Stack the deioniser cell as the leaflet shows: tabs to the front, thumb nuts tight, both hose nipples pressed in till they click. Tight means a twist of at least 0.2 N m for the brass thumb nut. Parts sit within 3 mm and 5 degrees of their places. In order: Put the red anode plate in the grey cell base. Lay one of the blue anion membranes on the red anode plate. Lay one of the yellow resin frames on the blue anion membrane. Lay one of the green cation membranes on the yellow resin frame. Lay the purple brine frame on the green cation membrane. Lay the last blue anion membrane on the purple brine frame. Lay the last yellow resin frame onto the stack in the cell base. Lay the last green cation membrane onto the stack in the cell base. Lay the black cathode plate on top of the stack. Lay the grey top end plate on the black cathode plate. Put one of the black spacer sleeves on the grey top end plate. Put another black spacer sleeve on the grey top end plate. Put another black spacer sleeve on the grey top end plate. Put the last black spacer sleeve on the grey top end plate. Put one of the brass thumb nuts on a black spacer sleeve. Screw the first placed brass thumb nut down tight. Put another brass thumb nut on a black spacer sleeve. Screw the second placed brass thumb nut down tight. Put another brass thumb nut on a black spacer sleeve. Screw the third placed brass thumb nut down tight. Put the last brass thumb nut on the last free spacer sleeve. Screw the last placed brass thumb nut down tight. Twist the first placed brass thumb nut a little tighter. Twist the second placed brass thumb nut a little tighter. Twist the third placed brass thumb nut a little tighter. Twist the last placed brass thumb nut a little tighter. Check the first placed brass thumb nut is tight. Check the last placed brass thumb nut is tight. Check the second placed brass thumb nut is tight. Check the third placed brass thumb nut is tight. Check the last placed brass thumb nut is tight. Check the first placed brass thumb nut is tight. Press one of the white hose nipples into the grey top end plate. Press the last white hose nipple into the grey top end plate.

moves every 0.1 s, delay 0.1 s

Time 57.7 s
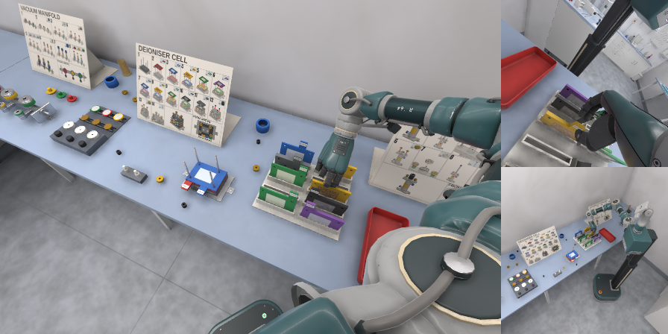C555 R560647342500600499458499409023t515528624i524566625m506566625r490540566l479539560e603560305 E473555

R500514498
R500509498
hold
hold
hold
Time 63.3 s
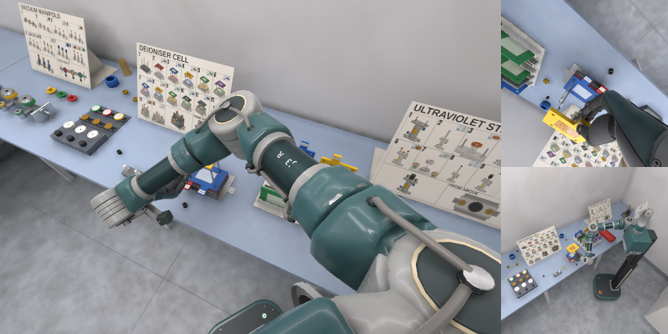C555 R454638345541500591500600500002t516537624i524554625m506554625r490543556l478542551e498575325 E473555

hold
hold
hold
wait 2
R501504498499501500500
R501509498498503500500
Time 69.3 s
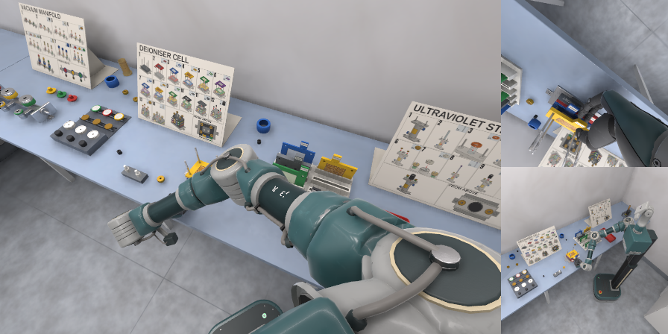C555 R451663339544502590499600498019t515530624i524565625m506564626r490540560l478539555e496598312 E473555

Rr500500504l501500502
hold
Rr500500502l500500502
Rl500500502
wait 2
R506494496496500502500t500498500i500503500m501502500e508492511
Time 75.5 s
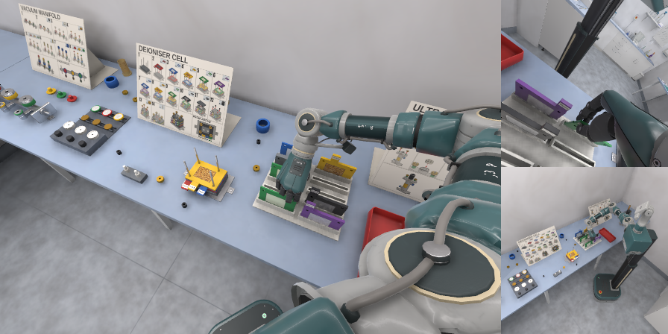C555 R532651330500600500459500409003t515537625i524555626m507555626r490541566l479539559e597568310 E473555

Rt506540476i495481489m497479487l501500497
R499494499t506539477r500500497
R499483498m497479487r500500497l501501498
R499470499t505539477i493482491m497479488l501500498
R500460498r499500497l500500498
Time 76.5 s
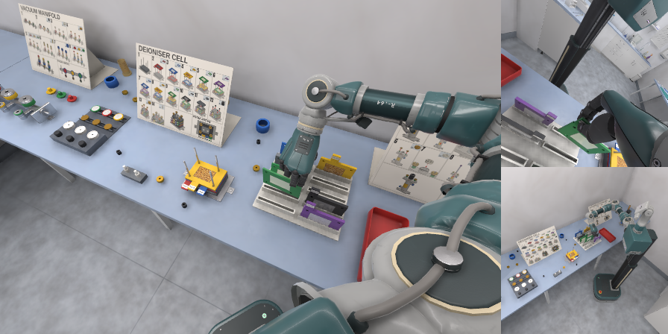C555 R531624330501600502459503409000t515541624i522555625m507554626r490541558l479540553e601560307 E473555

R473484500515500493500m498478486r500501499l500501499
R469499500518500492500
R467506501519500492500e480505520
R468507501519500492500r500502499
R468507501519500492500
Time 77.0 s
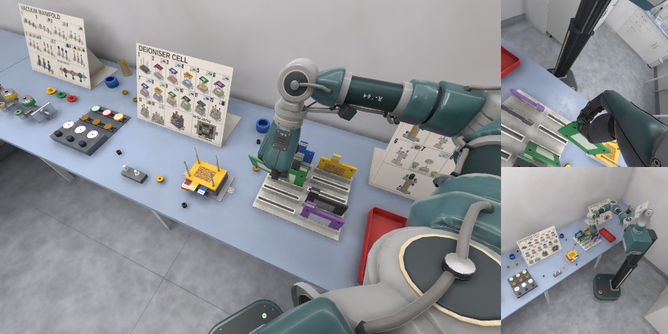C555 R518619332513595529461532414000t515541624i522555625m506553626r490542556l478541551e592563316 E473555

R468508500519500492500
R468508500519500492500
R468509500519500492500t505537479
R468509500519500491500
R468509500519500491500
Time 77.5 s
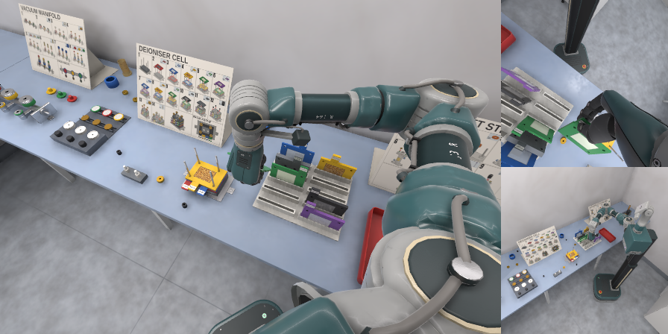C555 R505623334525580555467560427000t515541624i522555625m506553626r490543556l478541551e578568326 E473555

R468509501519500492500
R468509501519500492500e449510514
R469509501519500492500e447508511
R469509501520500491500e445504509
R469510501519499491500e443496507
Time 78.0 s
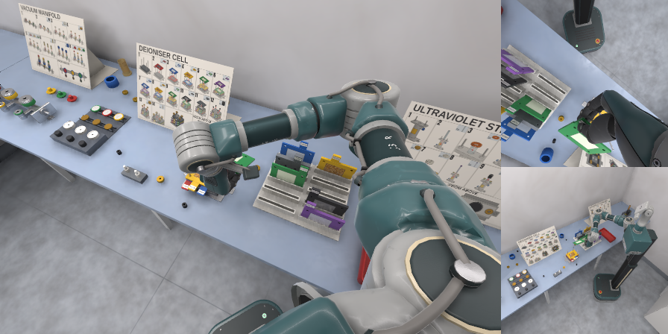C555 R489627336536551578479586454000t515541624i522555625m506553626r490543556l478541551e546574335 E473555

R468510501519499492500t504536479e440487505
R469509502519500492500e439484501
R471509502518500492500e441486496
R473509502517500492500e444491491
R477509502515500494500e454496489
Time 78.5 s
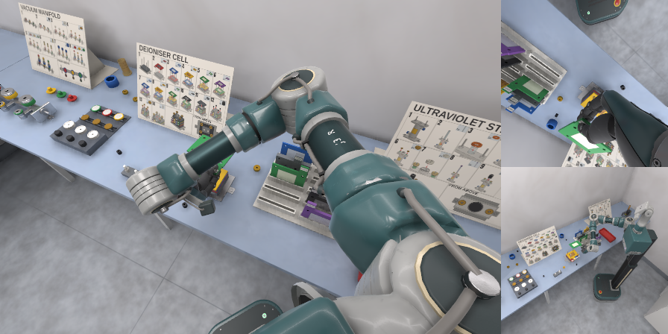C555 R474631338541517590493598484000t514541624i522555625m506553626r490543556l478541551e517568334 E473555

R480511501512500495500
R486512501508499496500
R493514499504499498500
R498512499
R500510499
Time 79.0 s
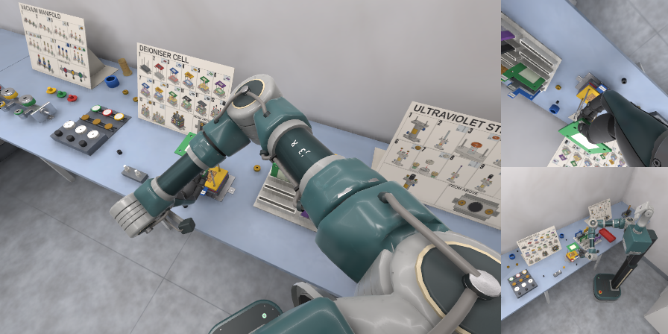C555 R467637339541500591500600500000t514541624i522555625m506554626r490543556l478541551e506572330 E473555

R499505499
hold
hold
hold
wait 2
Rt504536480i496479489
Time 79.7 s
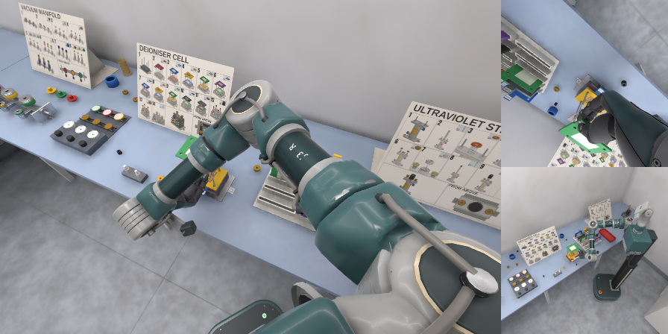C555 R467639339541501591500600499000t514541624i522555625m506554626r490543556l478541551e505573329 E473555

R500499499501500500500
hold
Ri495481491
hold
R500500498500500500500
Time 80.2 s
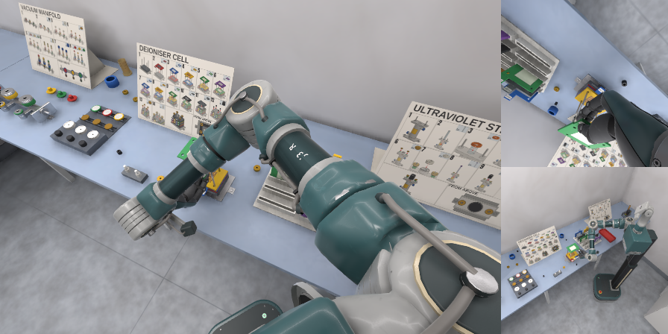C555 R467638340541500591500600500000t513540624i522554625m506554626r490543556l478541551e505573329 E473555

R501504498498499501500i497480490
R502509499496498503500
R502511499495497503500
R502511499
R501510498i495482491m498477485
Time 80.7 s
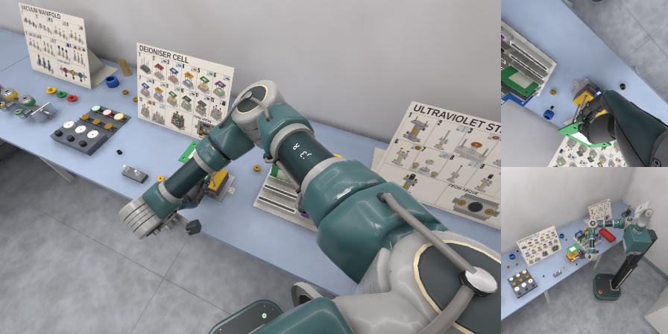C555 R468643339538507592497600494000t513540624i524553625m506554626r490543556l478541551e508574330 E473555

R500510499500500500500
R499510499
R499510499
R500506498
R500502498
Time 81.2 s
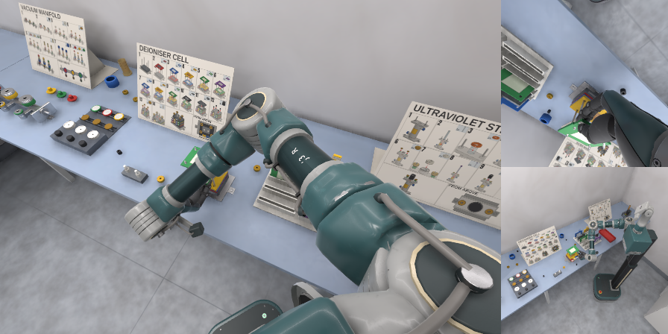C555 R468648339538507592497600494000t514540624i524553625m507554626r490543556l478541551e508577329 E473555

hold
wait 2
R500500499500500501500
R499503499501500502500
R499505499502500503500
R499506498503499502500
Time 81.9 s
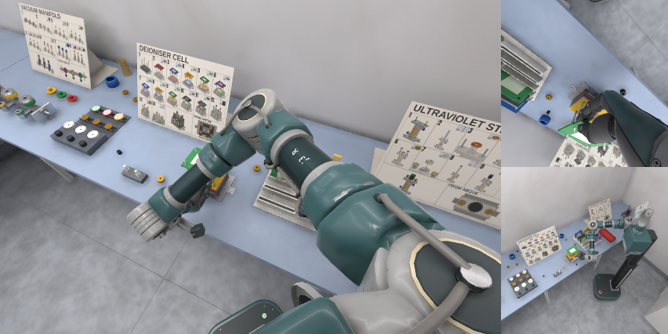C555 R468649339538507592495600495000t514540624i524553625m507554626r490543556l478541551e508577329 E473555

R500505498502499502500t506537480
R500506498502500503500
R500506499
R500506499501500501500
R500505499
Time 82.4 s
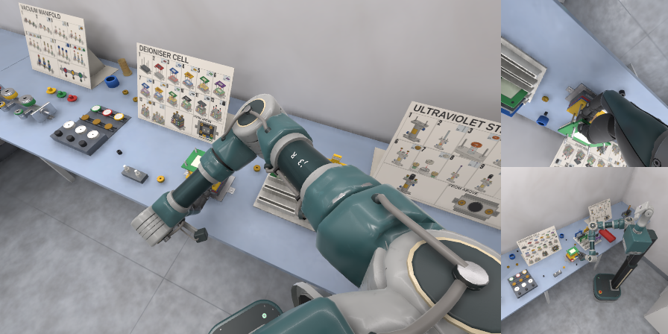C555 R468652339538506592491600497000t514540624i524553625m507554626r490543556l478541551e508580328 E473555

R500505499
R499505499
R499505499
R500505498
R500505498
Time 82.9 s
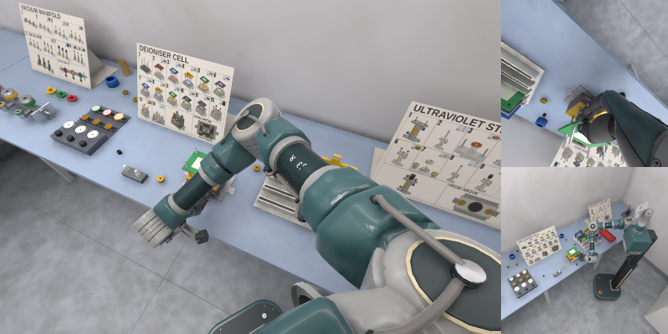C555 R468655339538506592491600498000t514540624i524553625m507554626r490543556l478541551e508581327 E473555

R500505499
R499505499
R499506499
R499506498
R500505499
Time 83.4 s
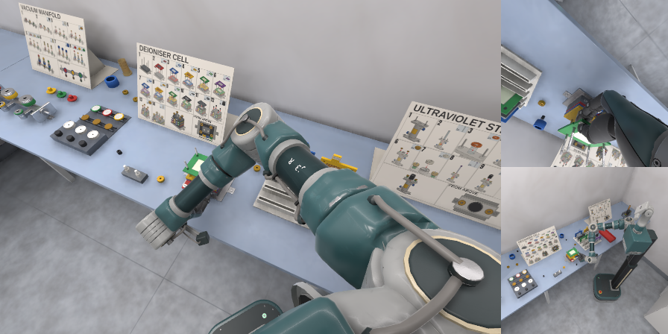C555 R468658339538506592491600498000t514540624i524553625m507554626r490543556l478541551e507583326 E473555

R500505499
R500505499t507537479m497476484
R499505498
R499505499
R500506499
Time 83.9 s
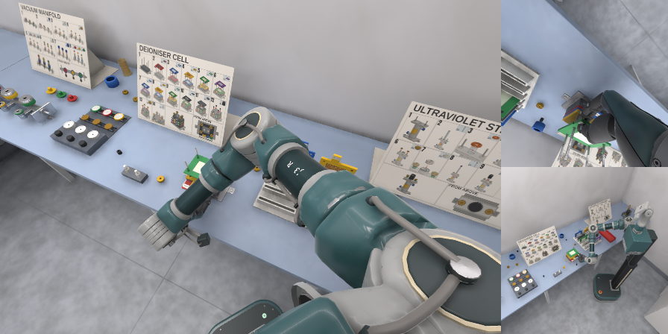C555 R468661339538506592491600498000t514540624i524553625m507554626r490543556l478541551e507585326 E473555

R500506499
R500505498
R500505498e496501498
R500505499
R499505499
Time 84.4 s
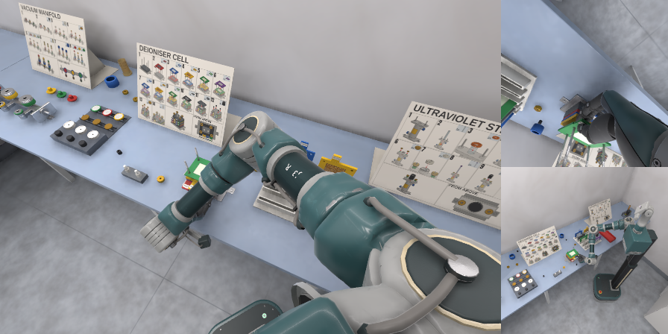C555 R468664339538505592491600498000t514540624i524553625m507554626r490543556l478541551e506586325 E473555

R499505499
R500506499
R500505499
R500504499
hold
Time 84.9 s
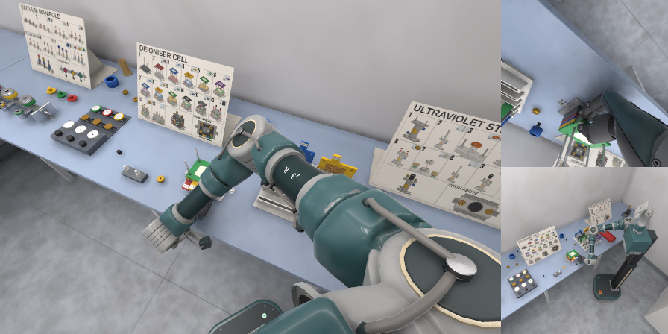C555 R468666339538506592491600498000t514540624i524553625m507554626r490543556l478541551e505588324 E473555

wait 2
R499499498t503520492i497490496m499487493
R499498498t499500500i500499500m500499500
R499497499t500499500i500501500m499501500
R500497499t500499500i500502500m498501500
R499498496t500499499i500502499m499502499
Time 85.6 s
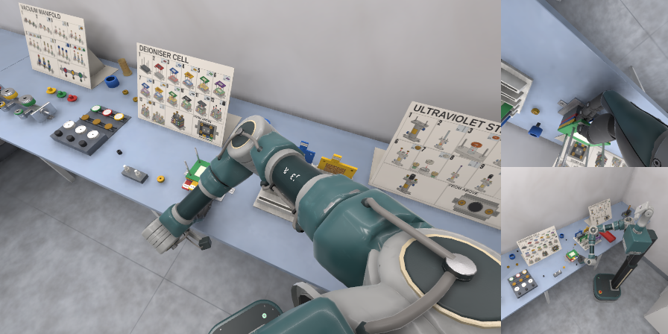C555 R468666339538506593491600498003t514537625i524554626m507555627r490543556l478541551e505587324 E473555

R497499492t500498499i500503499m500502499
R494499488t500492500i500508500m500509499r500498504l500499502
R493499486t501493500m500508499r500499503l501498505
R493500485t501496501m500505500r500498507
R494500485r500499504l500499503
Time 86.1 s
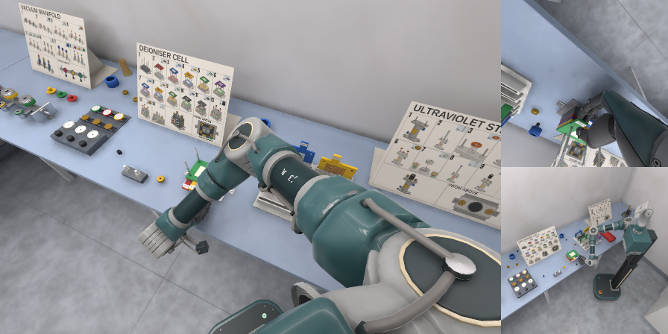C555 R466665335538506593491600498018t515530624i524562625m507564625r490542559l478540554e503589322 E473555

R496500490m500499500r500500504l500500502
Rr500500502l500500502
R500499499r500500502
Rl500500502
Rr500500502
Rr500499501
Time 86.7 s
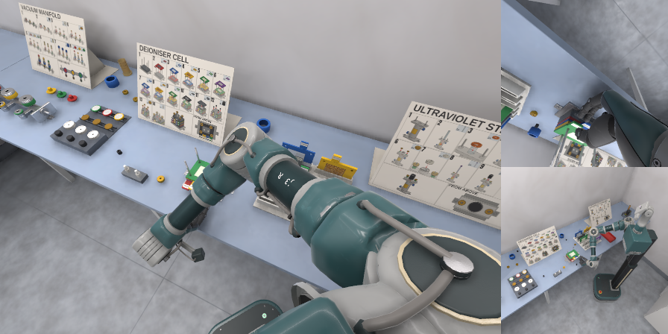C555 R464665332538506592491600498018t515531625i524563625m507563625r490541565l478539559e502590321 E473555

Rr500499501l501500501
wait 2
R506494496497500501500t500497500i500503500m500502500
R513487493492500503500
R521479491488500505500i500502500m500502500
R526475489485500506500
R529472487483500507500
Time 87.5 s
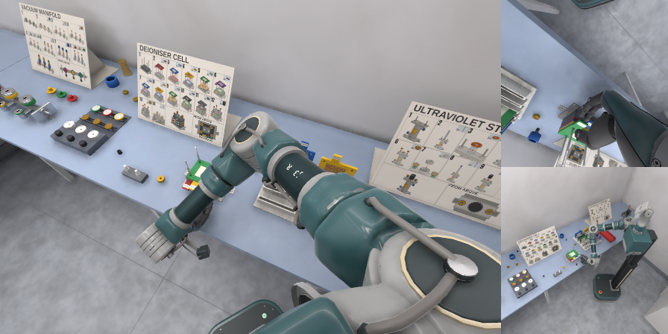C555 R470660330537518591486598486023t515528625i524566625m507565625r490540566l479539560e513583329 E473555

R530470487482500507500e549472521
R531470487482500507500
R531470487482500506500
R532471487482500506500
R532473488482500506500
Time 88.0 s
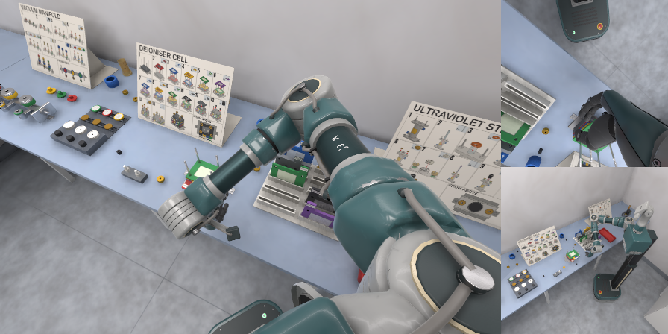C555 R485647323532550581476587456023t515528625i524566625m507566625r490540566l479539560e539570336 E473555

R533477491482500507500
R534480493482500507500
R536484495482500507500e568480482
R537488497482500506500e568482476
R538493499482500506500e564485470
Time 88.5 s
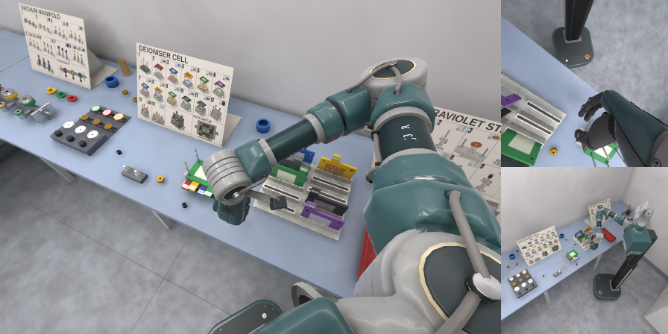C555 R502637319524575561466565432023t515528625i524566625m507566625r490540566l479539560e572561330 E473555

R539496501482500506500
R540499503482500507500
R541501505482500507500
R541503506482500507500
R540504506482499506500
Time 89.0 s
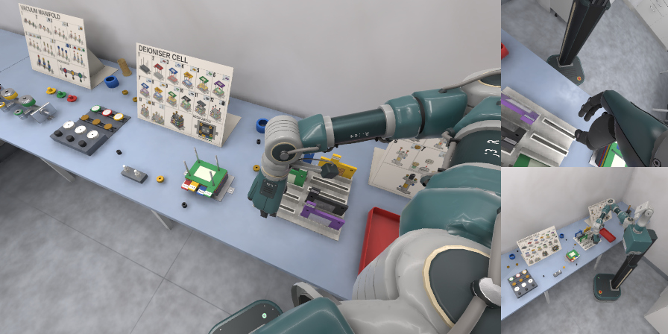C555 R519637319514592537461540417023t515528625i524566625m507566625r490540566l479539560e594557315 E473555

R537503505483499506500
R534503504485499506500
R529503503487500505500
R525503502489500504500
R519502501492500503500
